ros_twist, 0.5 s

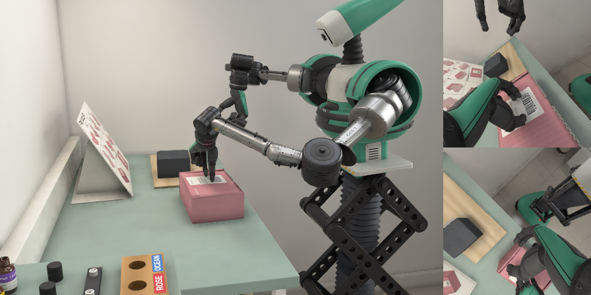R 431 -122 1077, 71 5 -71, -69 -16 -70, 49, tips 15 15 124, 24 79 125, 6 79 125, -10 41 66, -21 39 60. L 492 26 956, -6 -1 -100, -4 100 -1, 38, tips 14 -20 124, 23 -73 125, 6 -74 125, -10 -40 66, -22 -39 59. Base. Camera 685 1295 1377, -17 -95 -25, -98 18 -1

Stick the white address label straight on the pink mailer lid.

right_twist: {linear: {x: 0.000, y: 0.000, z: 0.002}, angular: {x: 0.00, y: 0.00, z: 0.00}}
right_gripper: {position: 0.049}
right_thumb: {thumb_x: 0.000, thumb_y: 0.000, thumb_z: 0.000}
right_index: {index_x: 0.000, index_y: 0.000, index_z: 0.000}
right_middle: {middle_x: 0.000, middle_y: 0.000, middle_z: 0.000}
right_ring: {ring_x: 0.000, ring_y: 0.000, ring_z: 0.000}
right_little: {little_x: 0.000, little_y: 0.000, little_z: 0.000}
left_twist: {linear: {x: -0.049, y: -0.002, z: -0.022}, angular: {x: 0.00, y: 0.00, z: 0.00}}
left_gripper: {position: 0.039}
left_thumb: {thumb_x: 0.000, thumb_y: 0.000, thumb_z: 0.000}
left_index: {index_x: 0.000, index_y: 0.000, index_z: 0.000}
left_middle: {middle_x: 0.000, middle_y: 0.003, middle_z: 0.000}
left_ring: {ring_x: 0.000, ring_y: 0.000, ring_z: 0.000}
left_little: {little_x: 0.000, little_y: 0.000, little_z: 0.000}
cmd_vel: {linear: {x: 0.000, y: 0.000}, angular: {z: 0.000}}
